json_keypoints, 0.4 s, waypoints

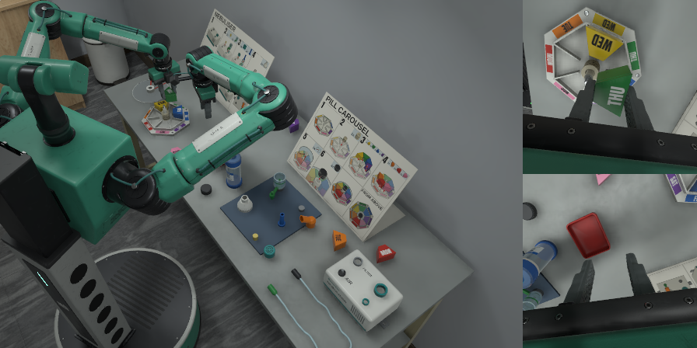R 520 -120 203, 0 1 -100, 62 79 1, 42. L 607 123 118, -1 -1 -100, 91 -42 0, 37. Base. Camera -412 -860 1239, 57 32 -76, 49 -87 1
{"right": {"points": [520.0, -121.5, 322.8, 500.8, -144.7, 202.6, 538.8, -95.9, 203.0]}, "left": {"points": [608.1, 123.8, 238.1, 632.8, 110.7, 118.0, 581.1, 134.5, 118.3]}, "base": [0.0, 0.0, 0.000]}

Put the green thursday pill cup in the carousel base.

{"right": {"points": [519.9, -121.6, 323.0, 500.6, -145.0, 202.8, 538.6, -96.2, 203.1]}, "left": {"points": [621.8, 123.8, 201.9, 645.2, 122.7, 81.9, 598.3, 122.2, 81.9]}, "base": [0.1, 0.2, 0.001]}
